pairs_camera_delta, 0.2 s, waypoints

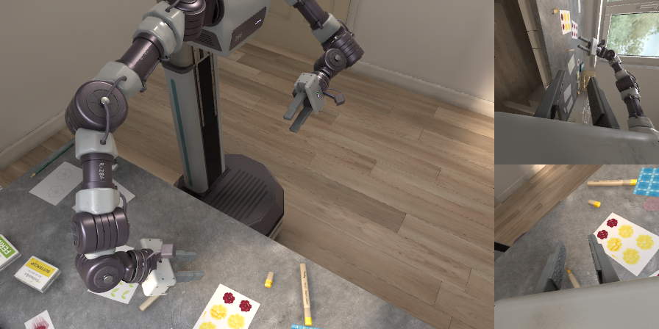R -110 227 857, 71 17 68, 42 68 -61, 40. L 113 -104 1009, -53 78 -32, -39 -56 -73, 40. Camera 871, -1 -68 -73

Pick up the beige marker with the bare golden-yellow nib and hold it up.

R: position x=-60 y=+16 z=+31 rotation rx=-6.1 ry=-13.3 rz=-2.1 | L: position x=-44 y=+43 z=+6 rotation rx=+6.8 ry=-13.9 rz=+5.4
